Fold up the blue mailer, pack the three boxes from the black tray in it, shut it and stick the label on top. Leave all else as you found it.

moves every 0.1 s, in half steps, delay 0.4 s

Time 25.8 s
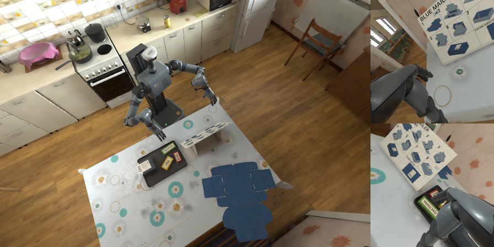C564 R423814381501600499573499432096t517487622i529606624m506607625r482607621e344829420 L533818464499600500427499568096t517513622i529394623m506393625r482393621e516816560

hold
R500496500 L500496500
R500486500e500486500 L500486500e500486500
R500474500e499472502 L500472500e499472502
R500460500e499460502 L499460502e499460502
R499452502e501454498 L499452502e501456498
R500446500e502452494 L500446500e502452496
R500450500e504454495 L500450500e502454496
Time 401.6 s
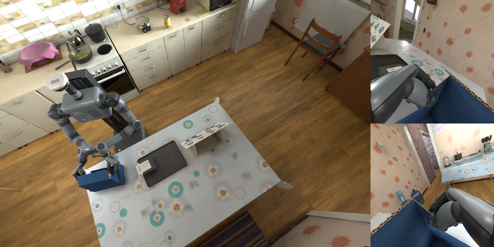C564 R287804284544554429415500447000t518540623i524557626m506554624r486543557e225820379 L340805298491554416401500510000t518460623i524442625m506445624r486457556e364816407

R497536518 L496540520t500489496i499510497m500503499
R495526511 L501530513t500496499i500503499m500501500
R496516505 L502520505t500501500i500499500m500499500
R500508500i499485493 Lt500501500i500498500m500499500
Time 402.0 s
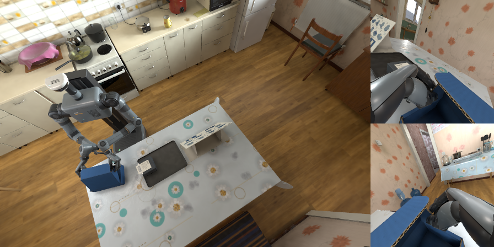C564 R285811291545554429416500446000t517540624i524557626m506553624r486543557e221823387 L338812305492554416400500510000t518460623i524442625m506446624r486457556e364819414

Lt500502500i500498500m500498500
L500504500t500502500i500498500m500497500
Lt500506500i500495500m500494500r500501502
Lt500509500i501492499m500490500r500501505
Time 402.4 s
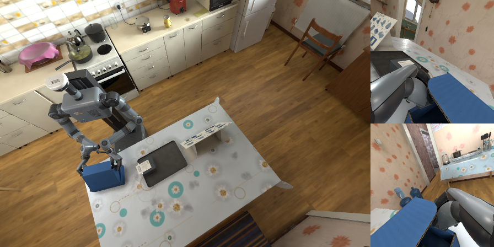C564 R284815293546555430416500446000t517540624i524556626m506553624r486543557e218823391 L339816307491555417401500510002t518461623i525441625m506445624r486457556e365819419

Lt500509500m500491500r500502506
Li500497499m500495500r500502506
R502506501502498501500 Li500501500m500499500r500501505
hold
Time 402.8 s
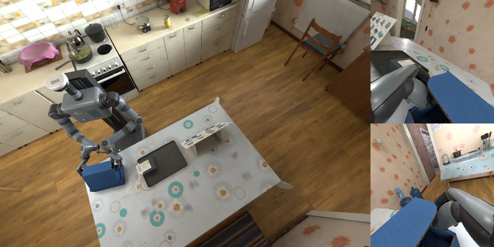C564 R284815293546555430416501446000t517540624i524556625m506553624r486543557e218823391 L339817307491555417401500511008t517463623i525438625m506441624r486457557e365819420

Lt499501501r500500502
Rt503521491i499484494m500493496 L502500501
Rt505529486i498480491m500489494 L504498510r500500501e510496506
Rt505530485i498479491 L509496521
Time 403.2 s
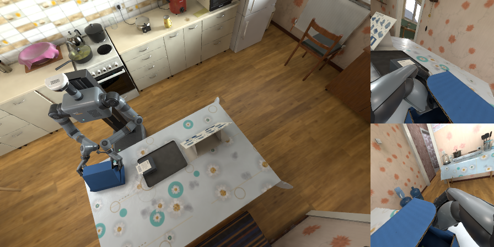C564 R284815293546555430416500445000t517540624i524556625m506553624r486543557e218823391 L338817307491556417401500511023t517472623i525433624m506433624r487460565e365819420

L515492536500502500500
L524484548503504499500t500503499i500497500m500498500
L533468537507508499500t500508499i501492500m500492500
L538452518514514497500t500514500i501487501m500487501e539480509
L540440497519522495500t500517500i502484500m500483500e546472486
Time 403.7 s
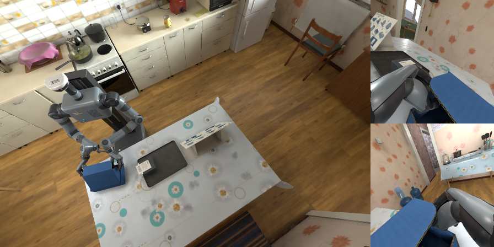C564 R284815293546555430416500445000t517540623i524555625m506553624r486543557e217823391 L339816310491556417401500511023t517473624i525434624m506433624r487460567e367819421

L543432485522526494500t500518500i502483500m500483500e544470470
L544430481522526494500t500518500i502482500m500482500e540468460
L541430480523528492500t500514500i501487500m500487500e538466453
L527440481525528493500e532464448
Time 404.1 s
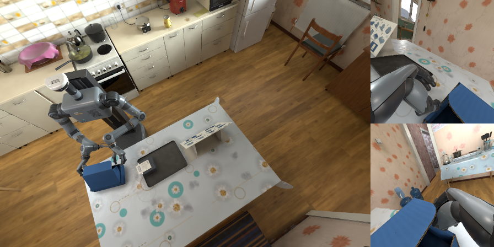C564 R284815293546555430416500446000t517540623i524555625m506553624r486543557e217823391 L346810317486560421402500518038t516480623i526426625m506426624r487460567e373816428

L510456480524528495500
L489478480524526495500
L471494480525526493500
L461502478523526492500
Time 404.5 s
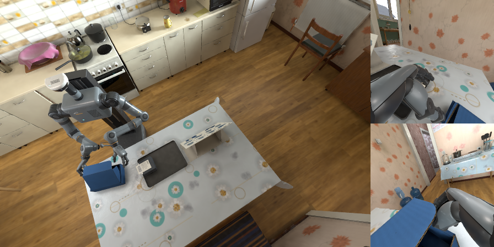C564 R284815293546555430416500446000t517540623i524555625m506553624r486543557e217823391 L355796314475573436407501537082t516502624i528404625m506404625r487460567e382809420

L458504476522528494500
L458506476524528495500
L457506478524528495500
L455506478522526494500
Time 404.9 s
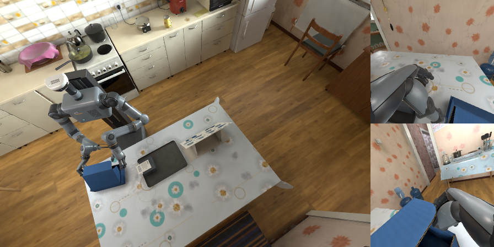C564 R284815293546555430416500446000t517540623i524555625m506553624r486543557e217823391 L352790311468584457417497556087t516505623i528402625m506402624r487460567e385803409

L457506478522526494500
L457506478524528495500
Ri498478489 L455506478524528495500e484466448
L453506477522528494500e491456449
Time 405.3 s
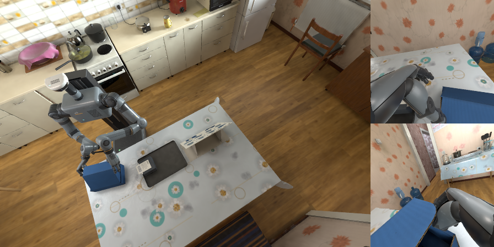C564 R284815293546555430416500446000t517540623i524555625m506553624r486543557e217823391 L343792307465592480430489571087t516505624i528402625m506402624r487460567e383798397

L455506478522528494500e492450451
L458506476522526494500e489446452
L455506478521526496500e485442453
L455508478521526496500e479444455
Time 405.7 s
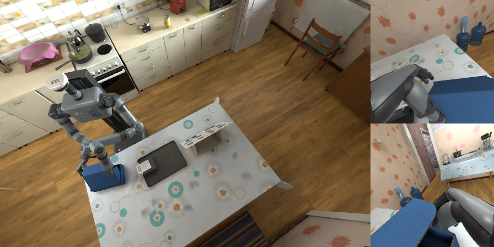C564 R284815293546555430416500446000t517540623i524555625m506553624r486543557e217823391 L333793303468595503445479581087t516505624i528402625m506402624r487460567e379792385

Rt504523490i499484493m500492496 L455508478522528494500t500497500i500502500m500503500e474444457
Rt501508498i500494498m500497499 L458508481519526495500t500495500i500504500m500505500e471446460
Rt500499500i500501500m500501500 L462508487517520496500t500495500i500504500m500505500e472456469
R500504500t500499500i500501500 L476512497510512497500t500499500i500499500m500501500e482476482
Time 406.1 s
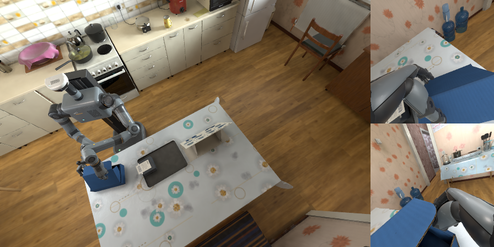C564 R284815293546555430416500446000t517540623i524555625m506553624r486543557e218823391 L323795299476594525461467586087t516505624i528402625m506402624r487460567e377780374

Rt500499500i500502500m500502500 L486516503503508499500t500493501i500503500m500504500r500500499
Rt500498500i500502500m500503500 L496514505t500498500i500501500m500501500r500500501
R498502499t500495500i501505500m500506500r500499501 L498508506t500496500m500502500r500500499
R493500506t500490500i501512500m500512500r500499505 L498504504t501491500i500503500m500505500r500500497
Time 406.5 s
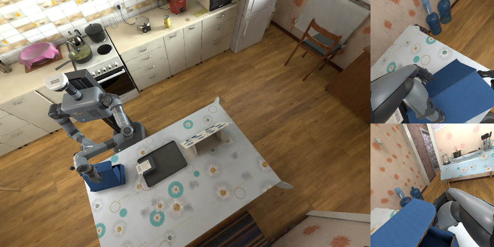C564 R284815293546555430416500446000t517539624i524556625m506554624r486543557e217823391 L315797296487589543476455586078t516501624i528406625m506406624r487460567e370769365

R490498515i501509499m500509500r500497507 L499504502t500501500i500501500m500500501r500500499
R483494532i500504499r500498507e477500519 Lt500503500r500500501
R479490547499498502500t500499500i500498500m500500501r500499505e467500528 Lt500506499m500499500
R482494549497494507500t500495499i500503500m500505500 Lt500503500m500499500
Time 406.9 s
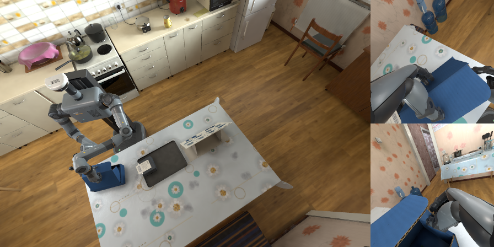C564 R284816293546555431416501445006t517536624i525559625m506558624r486543557e217823391 L313799296489589544478454586074t517498624i528407625m506408624r487460567e370769365

R491500539492488514500t500489500i501510500m500510500 Lt500501500
R504506527490482520500t500488500i501511500m500511500r500500501 Lt500499500
R512510518487478523500i501508500 Lt500499500i500499500
R516514515485478526500 Lt500495501i500502500m500502500r500500499
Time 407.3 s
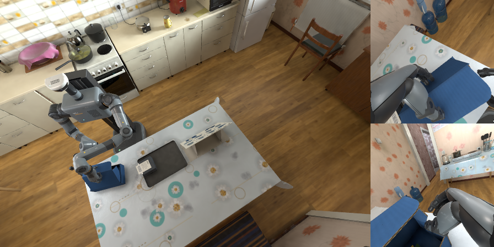C564 R281815298546556431417501445022t517528624i525567624m506566624r487540564e213823395 L313800296489589544478454586073t517498624i528408625m506408625r487460566e370769365

R516514515485478526500 Lt500491501i500504501m500505500r500500497
R516512515487476527500m500501500e461480484 Li500504500
R516512515488476525500e462478482 Lr500500497
R514512514486476524500e466480484 Lr500500497
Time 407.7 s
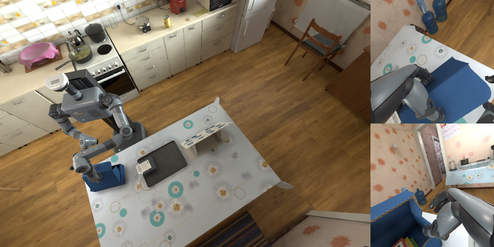C564 R280816306547557432425485435044t517517624i526577625m506577625r487540567e204821399 L313800297489589544478454586075t517499624i528408625m506407625r487460566e370769365

R516510515485476526500e470482484 Lt500499500m500502500r500500497
R516512515487476527500e473480482 Lt500501500i500499500m500501500r500500497
R516512513488478525500e474480483 Lt500503500r500499499
R516512515486478524500 Li500498500m500500499r500499501
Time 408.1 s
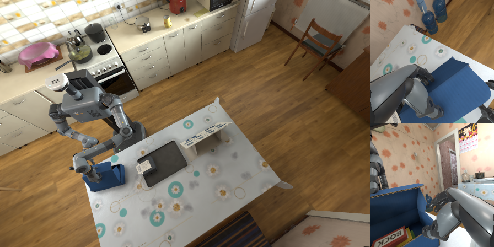C564 R284819310546560434442464427047t517515624i526578625m506578625r487540567e196817396 L313800296489589544478454586067t517493625i527411625m506409625r487460563e370769365

R516512515486476524500 Lt500503499r500500502
R516512515487476527500 Lm500499500r500500502
R516512515487476527500 Lr500500502
R516512515486476524500 Lt500502500r500500502
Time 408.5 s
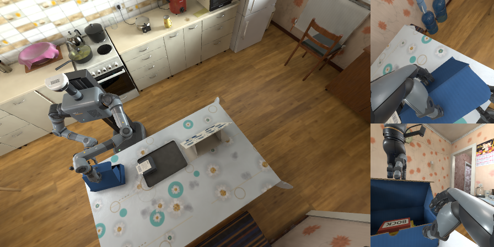C564 R287821313545562436464447423047t517515624i526579625m506579625r487540567e191813392 L313800296489589544478454586067t517494625i527410625m506409625r487459560e370769365

R516512515486476524500 Lr500500502
R516512515488478525500
R516510513488478525500e489478474 Li500499500r500500501
R516512513488478525500e490478472 Lr500501501
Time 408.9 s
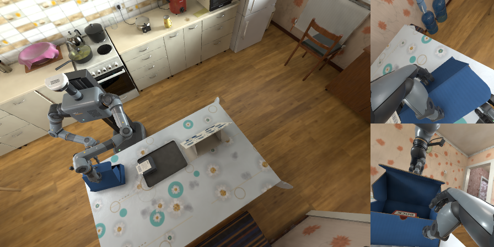C564 R291824316543564437490434426047t517515624i526579625m506579625r487540567e186809389 L313800297489589544478454586071t516496624i528409625m506408624r487459562e370769365

R515512510486478524500
R517510496490482520500
R517510479495486513500 Lt501499500i500501500
R514512465497492507500 Lt501498500m500501500r500500499
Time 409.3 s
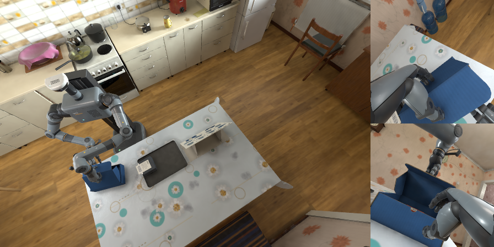C564 R294827319541566437515427433047t517515624i526579625m506579625r487540567e183805384 L313800297489589544478454586073t516498624i528409625m506408625r487459564e370769365

R513514458
R509522467 Lt500499500
R506528481
R503528493
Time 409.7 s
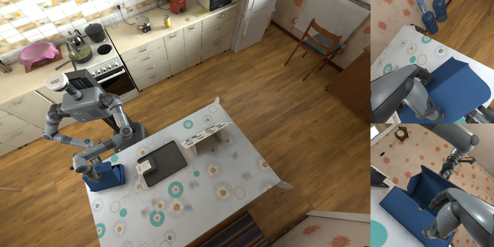C564 R297829319540567437533426442047t517515624i526579625m506579625r487540567e183802379 L313800297489589544478454586074t516498624i528408625m506408625r487460565e370769365

R500524500 Lt500501500
R498518504
R498510504 Lr500500501
R498506504 Li500499500
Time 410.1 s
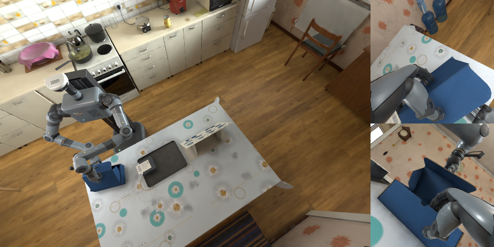C564 R300834311539567437536426443047t517515624i526579625m506579625r487540567e186804376 L313800297489589544478454586072t517497624i528409625m506408625r487460564e370769365

Ri500498500
Ri500497500
Ri500496500
hold
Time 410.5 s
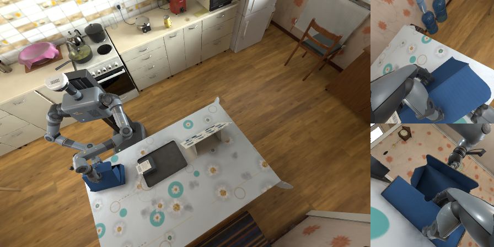C564 R299837311540567437536426444048t517515624i527580625m506579625r487540567e187805377 L313800297489589544478454586073t517498624i528409625m506408625r487460564e370769365

R499506502i500495500e500498494 L501500498
R501508503 L502498494503500499500t500496500i500503500m500503500
Ri499495500 L502500494498500499500t500486500i499508500m500508499r500500499
R500510504i499494500 L502502496492500499500t501474499i499514500m500513499r500500498
Rr500499499 L502508501484500496500t502466495i499517499m500517498r500500497
Ri499493500 L500512504477500493500t502478496i499511499m500512498r500500497
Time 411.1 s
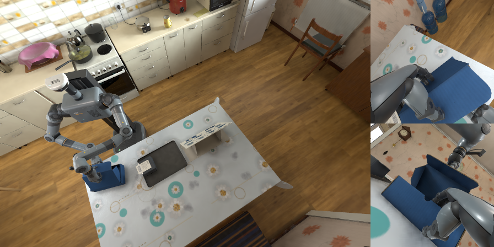C564 R299837311539567437536426444048t517515624i527581625m506579625r487540567e187804376 L313800296489589545478454586073t517498624i528408625m506408625r487460565e370769365

L498514506477500493500t501485496i499512498m500513498r500500497
Ri499492500 L498516504479500494500t500494499i500507500m500507500
L499518502480500496500t500499500i500501500m500501500r500500501
Ri499492499 L501516503480500496500t500501500i500495500m500495500
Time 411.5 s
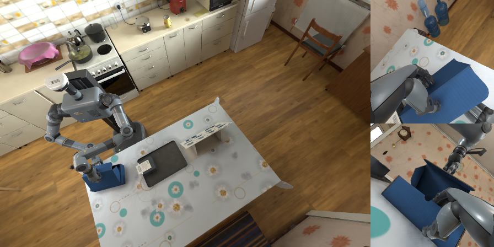C564 R299837312539567437536425444048t517515624i527581625m506579625r487540567e187804376 L313800296491592537477462590037t517476623i526423625m506422623r487460563e371770366

L501516503479500494500t500501500i501493500m500493500
Ri499492499 L501518503477500493500t500496500i500499500m500499500
Ri499492499 L501518503477500493500t501495500i500500501m500500501
L502518501477498493500i500500501
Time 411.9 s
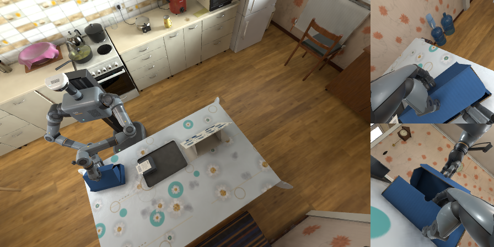C564 R299837312540567437535425444048t517515624i527580625m506579625r487540566e187804376 L313802296494597523477477594032t517476623i526429624m506428623r487460561e375773369

Rr500501500 L503518499476498495500i500499500m500501500
L503520499476500495500t501499501i500503500m500501501r500500505e517508518
Ri499493500r500501501 L502522501475500492500t500500501i500504500m500504501
L503524503473500491500
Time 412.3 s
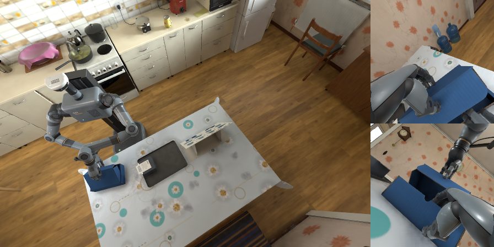C564 R299837312539567437535425444047t517515624i526579624m506579625r487540566e187805376 L312804297499600506476493597041t516482623i526424624m506423623r487460562e378776373

L502526505473500493500t501494499m500501500r500500501
L502526505474500494500t501488498i500502499m500500499r500500498
Rr500500501 L501522503481498494500t501488499
Ri499491500 L503516499486498497500r500500498
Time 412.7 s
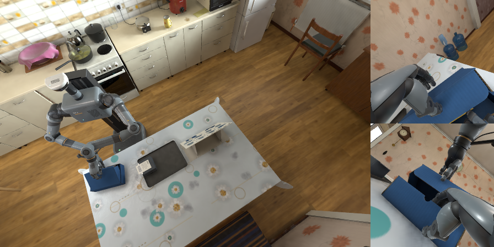C564 R299837312539567437535425444047t517515624i526579624m506579625r487540566e187804376 L312806298504599486476514596045t516488624i526426625m506425625r487460566e381777376

Lr500499498
L505510493
hold
Ri499491499
